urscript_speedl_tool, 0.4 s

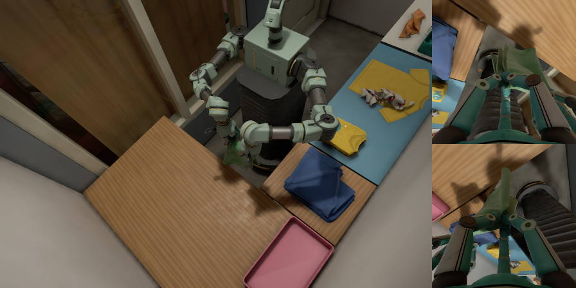R -111 1128 604, 9 99 -8, 23 6 97, 8, tips 0 -15 146, 3 2 146, -14 8 145. L -24 1128 517, -9 99 8, -95 -6 -32, 6, tips 0 4 143, -5 -4 145, -21 -8 142. Base. Camera 2204, -14 88 45, 99 16 0

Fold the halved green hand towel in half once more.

speedl(in_tool([0.002, -0.004, 0.002, 0.00, 0.00, 0.00]), a=5) # right
rq_move(212) # right
set_thumb([0.000, 0.000, 0.000]) # right
set_index([0.000, 0.000, 0.000]) # right
set_middle([0.000, 0.000, 0.000]) # right
speedl(in_tool([0.003, 0.003, 0.002, 0.00, 0.00, 0.00]), a=5) # left
rq_move(218) # left
set_thumb([0.000, 0.000, 0.000]) # left
set_index([0.000, 0.000, 0.000]) # left
set_middle([0.000, 0.000, 0.000]) # left
set_base([0.001, 0.000, 0.001])
